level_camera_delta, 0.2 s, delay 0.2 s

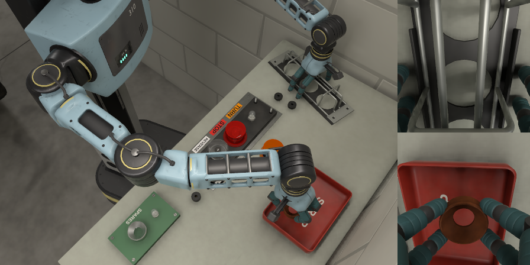R 188 846 268, 15 99 -6, -75 15 65, 31, tips 19 -23 130, 19 23 131, -19 25 131, -19 -25 131. L 309 912 697, 0 100 0, -84 0 -55, 107, tips 19 62 131, 19 -62 131, -19 -62 131, -19 62 131. Base. Camera 927, -5 87 50, 100 5 0

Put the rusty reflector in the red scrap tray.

R502543492498502495485t500503499i500494499m500493498r500508498 L500500500500500500501t500500500i500500500m500500500r500499500 B500500500
